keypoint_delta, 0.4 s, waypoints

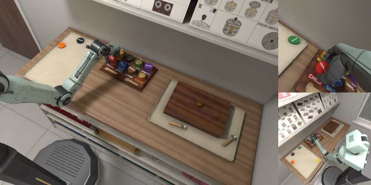R -134 1003 949, 5 100 7, 51 -9 86, 53, tips 21 19 148, 30 90 150, 8 91 150, -13 51 69. Base. Camera 1075, 4 83 55, 100 -5 0

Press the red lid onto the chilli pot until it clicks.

R509505514496493491481507466t499507500i500497499m500496499r500500500 B500500500
